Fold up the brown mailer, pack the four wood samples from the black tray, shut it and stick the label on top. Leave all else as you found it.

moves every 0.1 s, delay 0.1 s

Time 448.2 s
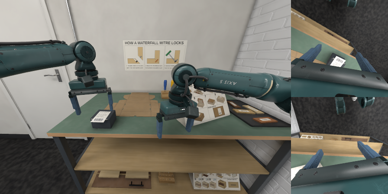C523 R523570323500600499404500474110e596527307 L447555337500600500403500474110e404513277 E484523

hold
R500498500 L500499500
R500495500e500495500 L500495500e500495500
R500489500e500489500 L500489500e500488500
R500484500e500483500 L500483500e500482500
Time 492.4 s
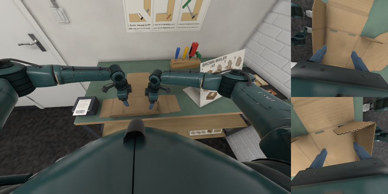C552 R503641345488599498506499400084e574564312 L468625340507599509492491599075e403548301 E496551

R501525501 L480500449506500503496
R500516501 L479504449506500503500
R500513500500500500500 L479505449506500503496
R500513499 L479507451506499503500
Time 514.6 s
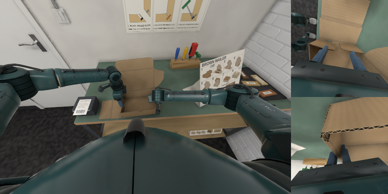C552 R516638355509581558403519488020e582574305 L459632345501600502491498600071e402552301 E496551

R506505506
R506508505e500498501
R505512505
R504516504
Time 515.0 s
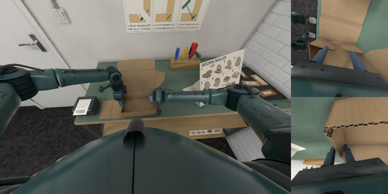C552 R517639356509581558403520488028e583574305 L460632345501600502491498600071e402552301 E496551

R504520503 L498520497498500501500
R505520502 L501515497498499501500
R504518502 L502505498498498501500e505499503
R504517502 L501493498e500492501
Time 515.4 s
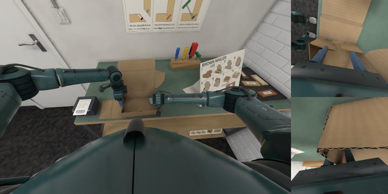C552 R518645356509581558403520488028e582576304 L460632344501600502489498599072e403552301 E496551

R504518502 L499488498
L499491501
L500499502499500500500
hold
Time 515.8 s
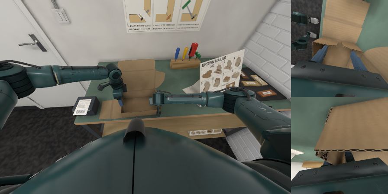C552 R518646356509582556403519488028e581577304 L460628343500600501489499599073e403549301 E496551

hold
hold
hold
hold
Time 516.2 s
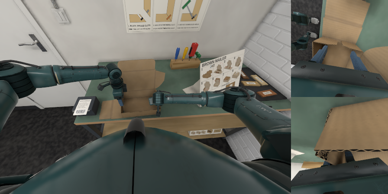C552 R518646356509583556403519488028e581577304 L460628343500600500488500599073e403549301 E496551

hold
hold
hold
hold
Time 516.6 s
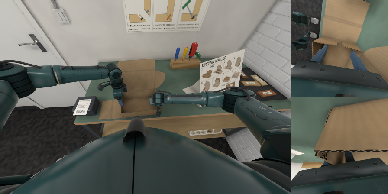C552 R518646356509583556403519488028e581577304 L460628343500600500489500599073e403549301 E496551

hold
hold
hold
hold
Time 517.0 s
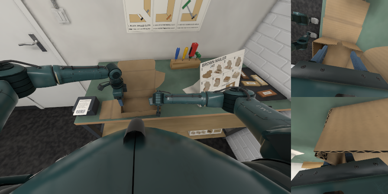C552 R518646356510583556403520488028e581577304 L460628343500600500489500599073e403549301 E496551

hold
hold
hold
hold
